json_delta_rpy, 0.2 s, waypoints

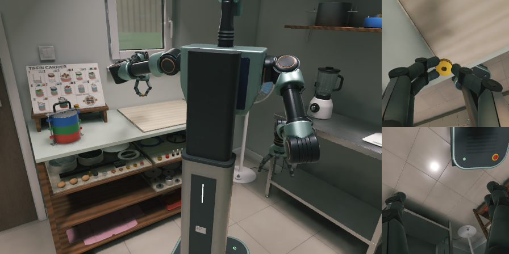R 161 -265 795, 0 0 -100, 0 100 0, 126, tips 0 -75 146, 12 74 147, -12 74 147. L 426 608 1014, 0 0 -100, 36 -93 0, 17, tips 0 17 144, 12 -17 146, -12 -16 146. Base. Camera -1016 -240 1465, 87 31 -38, 35 -94 3

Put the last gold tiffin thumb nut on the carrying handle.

{"right": {"position": {"x": 1.1, "y": -2.1, "z": -1.0}, "rotation": {"roll": 0.2, "pitch": 0.0, "yaw": 0.0}, "index": {"index_x": 0.0, "index_y": -0.1, "index_z": 0.0}, "middle": {"middle_x": 0.0, "middle_y": -0.1, "middle_z": 0.0}}, "left": {"position": {"x": 1.1, "y": -2.9, "z": 1.3}, "rotation": {"roll": 0.2, "pitch": 0.0, "yaw": 0.0}, "grip": 0.01, "thumb": {"thumb_x": 0.0, "thumb_y": -15.4, "thumb_z": -6.2}, "index": {"index_x": 0.0, "index_y": 12.2, "index_z": -4.2}, "middle": {"middle_x": 0.0, "middle_y": 13.2, "middle_z": -5.2}}, "base": {"forward": -47.9, "left": 41.7, "turn_left": 6.1}}
